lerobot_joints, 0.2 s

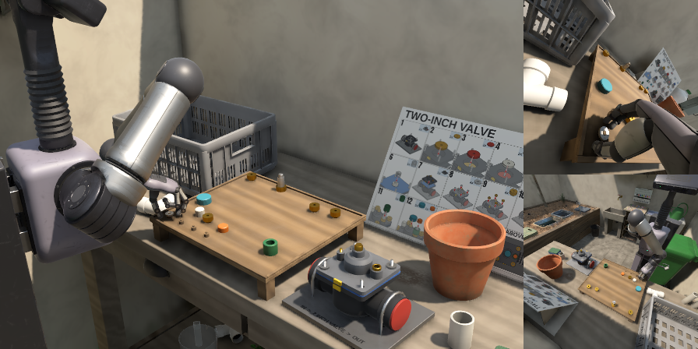R joints 131 -11 69 126 88 78 -30, 298 104 72, 4 -1 -100, 95 -30 4, 30, tips 13 18 105, 20 60 106, 6 61 105, -8 34 55. Torso joints 777. Base. Camera -179 -1133 768, 47 78 -42, 85 -53 -4
{"j1.pos": 131.4, "j2.pos": -11.2, "j3.pos": 68.8, "j4.pos": 126.1, "j5.pos": 87.9, "j6.pos": 77.9, "j7.pos": -30.1, "grip.pos": 37, "thumb_x.pos": 13.0, "thumb_y.pos": 17.8, "thumb_z.pos": 104.9, "index_x.pos": 20.3, "index_y.pos": 60.1, "index_z.pos": 105.6, "middle_x.pos": 5.6, "middle_y.pos": 60.6, "middle_z.pos": 105.3, "ring_x.pos": -8.1, "ring_y.pos": 33.8, "ring_z.pos": 55.2, "t1.pos": 776.7, "forward.pos": 0.0, "left.pos": 0.0, "turn_left.pos": 0.0}

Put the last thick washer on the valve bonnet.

{"j1.pos": 131.4, "j2.pos": -11.3, "j3.pos": 68.8, "j4.pos": 126.1, "j5.pos": 87.9, "j6.pos": 77.9, "j7.pos": -30.0, "grip.pos": 35, "thumb_x.pos": 13.1, "thumb_y.pos": 20.8, "thumb_z.pos": 104.9, "index_x.pos": 20.3, "index_y.pos": 57.6, "index_z.pos": 105.6, "middle_x.pos": 5.5, "middle_y.pos": 58.6, "middle_z.pos": 105.3, "ring_x.pos": -8.1, "ring_y.pos": 33.7, "ring_z.pos": 54.9, "t1.pos": 776.7, "forward.pos": 0.0, "left.pos": 0.2, "turn_left.pos": 0.0}
